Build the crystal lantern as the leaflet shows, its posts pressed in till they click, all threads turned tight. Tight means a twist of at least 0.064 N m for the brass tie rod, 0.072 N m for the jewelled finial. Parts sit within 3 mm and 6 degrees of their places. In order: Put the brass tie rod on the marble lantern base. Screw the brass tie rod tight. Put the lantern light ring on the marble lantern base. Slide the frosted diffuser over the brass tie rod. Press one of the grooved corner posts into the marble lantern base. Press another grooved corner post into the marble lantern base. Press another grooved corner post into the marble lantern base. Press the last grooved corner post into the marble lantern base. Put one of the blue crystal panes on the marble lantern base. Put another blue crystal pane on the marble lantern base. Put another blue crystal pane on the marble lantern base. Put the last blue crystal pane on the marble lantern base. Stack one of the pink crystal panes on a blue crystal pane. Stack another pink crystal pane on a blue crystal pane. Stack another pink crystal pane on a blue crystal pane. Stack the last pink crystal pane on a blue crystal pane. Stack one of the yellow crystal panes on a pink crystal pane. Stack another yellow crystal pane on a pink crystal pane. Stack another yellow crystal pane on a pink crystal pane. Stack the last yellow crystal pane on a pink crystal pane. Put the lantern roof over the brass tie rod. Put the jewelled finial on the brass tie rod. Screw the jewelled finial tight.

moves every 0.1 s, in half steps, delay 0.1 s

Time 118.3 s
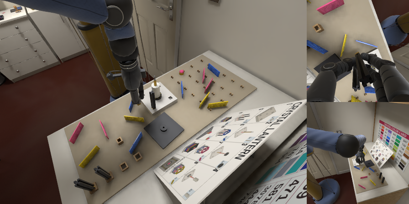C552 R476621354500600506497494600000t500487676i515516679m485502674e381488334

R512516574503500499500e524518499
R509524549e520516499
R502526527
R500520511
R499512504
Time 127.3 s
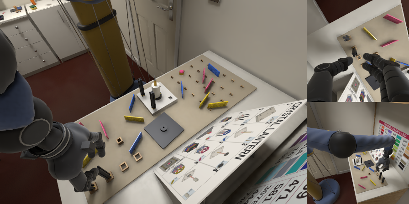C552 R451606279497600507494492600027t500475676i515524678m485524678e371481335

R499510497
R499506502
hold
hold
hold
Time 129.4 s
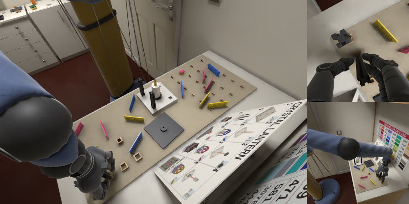C552 R451634277496600506493494600018t500479677i515520678m485520678e380493334

Rt500505500i500494500m500494500
Rt500505500i500495500m500495500
Rt500499500i500500499m500494500
Rt500499500i500500499m500494500
Rm500494500
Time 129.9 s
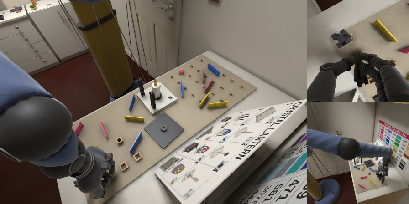C552 R451634277497600506493494600009t500483677i515516679m485512678e380493334

Rt500506498i500496499m500498499
Rt500511496i500491497m500496497
Rt500515494i500487496m500493496
Rt500514494i500486495m500493496
Rt500512495i500485495
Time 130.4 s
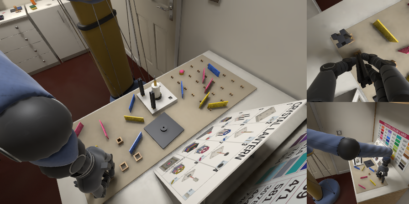C552 R451634277496600506493494600001t500487676i515517679m485504675e380493334

Ri500483494
hold
hold
R499482502
R501468503
R502448505
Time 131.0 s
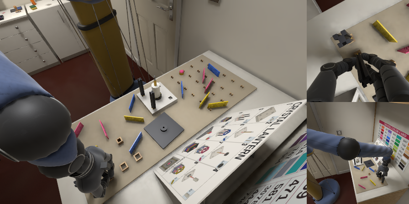C552 R451632277497600506493494600000t500488676i515517679m485502674e380493334

R504436510
R512436524
R522444537
R534454550
R542460558e513486499
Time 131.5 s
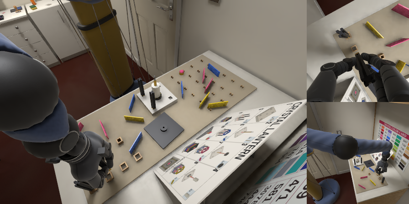C552 R454618282497600505493495600000t500488676i515517679m485502674e375487335

R550466574e520490499
R560470587e525490497
R567476596502500501500
R568482598
R569488601
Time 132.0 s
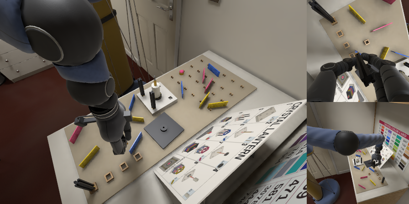C552 R470611303496600505493494600000t500488676i515517679m485502674e378483334

R570486599
R568486598
R568488598
R569492601502500501500e567494499
R568496600t500510496i500482493e571492500
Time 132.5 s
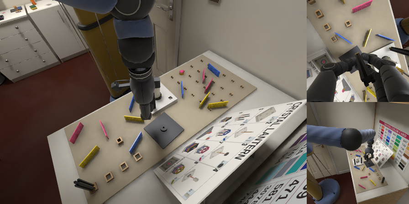C552 R488609328496600505493494600000t500488676i515517679m485502674e390484334

R570500599502500501500e573502501
R568506598e575516506
R563514590e572518507
R554526580e567522505
R548536569
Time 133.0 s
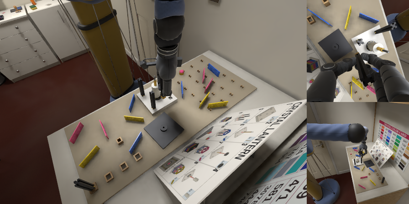C552 R506612352495600506494494600000t500487676i515516679m485502674e409484334

R540548561
R524554542
R513550522
R503538510
R499524504
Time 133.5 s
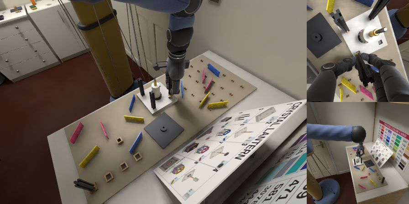C552 R514625363495600506494493600000t500487676i515516679m485502674e422492337

R499512504
R501504503
R501500503
hold
hold
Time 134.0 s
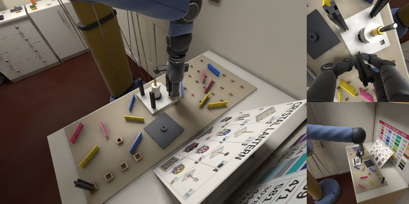C552 R514628363496600506493493600000t500487676i515516679m485502674e423495337

hold
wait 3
R499498504504506500500
R497500503506512500500
R495500502506510500500
R499498504
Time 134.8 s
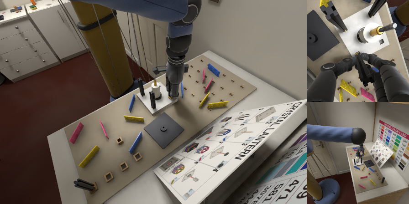C552 R514628363496600509498491600000t500487676i515516679m485502674e422496337

R500500504
R500502504t500510496i500482492e508500501
R499504504
R499504502
R499504502
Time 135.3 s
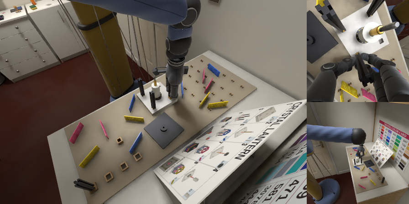C552 R514629363496599511499489599000t500487676i515516679m485502674e422496337

R499504502
R499502504
hold
hold
hold
